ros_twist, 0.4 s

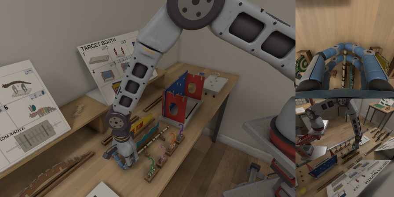R 775 -201 795, 0 0 -100, 62 -79 0, 0, tips 18 -7 145, 18 7 145, -18 10 146, -18 -10 146. Base. Camera 783 239 1387, -20 -81 -55, -97 25 -2

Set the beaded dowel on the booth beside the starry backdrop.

twist: {linear: {x: 0.075, y: 0.069, z: 0.003}, angular: {x: 0.00, y: 0.00, z: 0.00}}
gripper: {position: 0.000}
thumb: {thumb_x: 0.000, thumb_y: 0.000, thumb_z: 0.000}
index: {index_x: 0.000, index_y: 0.000, index_z: 0.000}
middle: {middle_x: 0.000, middle_y: 0.000, middle_z: 0.000}
ring: {ring_x: 0.000, ring_y: 0.000, ring_z: 0.000}
cmd_vel: {linear: {x: 0.000, y: 0.000}, angular: {z: 0.000}}
